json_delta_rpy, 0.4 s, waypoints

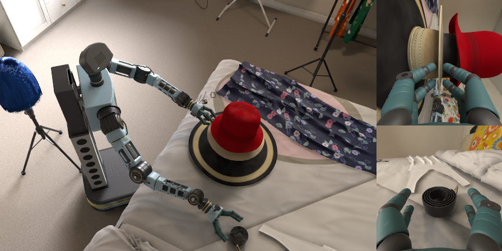R 489 -841 898, 53 -83 -18, -84 -54 0, 105, tips 19 -60 131, 19 61 131, -19 61 131, -19 -61 131. L 611 -264 958, 53 -85 -7, 3 -6 100, 12, tips 18 14 131, 19 -14 131, -19 -15 131, -19 14 131. Camera 71 -1253 2389, 22 56 -80, 95 -32 4

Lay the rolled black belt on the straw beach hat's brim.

{"right": {"position": {"x": 17.8, "y": -29.4, "z": -7.5}, "rotation": {"roll": 0.0, "pitch": 0.1, "yaw": 0.0}, "thumb": {"thumb_x": -0.1, "thumb_y": -0.2, "thumb_z": 0.0}, "index": {"index_x": 0.0, "index_y": 0.3, "index_z": -0.1}, "middle": {"middle_x": 0.0, "middle_y": 0.1, "middle_z": -0.4}, "ring": {"ring_x": 0.0, "ring_y": -0.1, "ring_z": -0.4}}, "left": {"position": {"x": 0.1, "y": -0.1, "z": -0.1}, "thumb": {"thumb_x": 0.0, "thumb_y": -0.2, "thumb_z": -0.1}, "index": {"index_x": 0.0, "index_y": 0.1, "index_z": 0.0}, "middle": {"middle_x": 0.0, "middle_y": -0.3, "middle_z": -0.6}, "ring": {"ring_x": 0.0, "ring_y": -0.1, "ring_z": 0.0}}}
